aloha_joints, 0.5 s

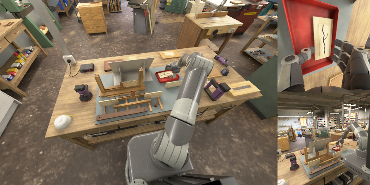R joints 38 63 11 62 9 43 -64, 785 -346 74, 46 12 -88, 88 4 47, 59, tips 0 -42 176, 30 40 178, 0 40 178, -30 40 178. Torso joints 866. Base. Head -11 53. Camera 13 142 847, 59 -11 -80, -19 -98 0
[0.662, 1.108, 0.184, 1.087, 0.153, 0.751, -1.122, 0.39, 0.000, -0.042, 0.176, 0.030, 0.040, 0.178, 0.000, 0.040, 0.178, -0.030, 0.040, 0.178, 0.866, 0.000, 0.000, 0.000, -0.190, 0.930]

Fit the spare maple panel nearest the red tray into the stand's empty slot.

[0.644, 0.972, 0.126, 1.157, 0.086, 0.882, -1.084, 0.24, 0.000, -0.033, 0.176, 0.030, 0.031, 0.178, 0.000, 0.031, 0.178, -0.030, 0.031, 0.178, 0.866, 0.000, 0.000, 0.000, -0.189, 0.929]
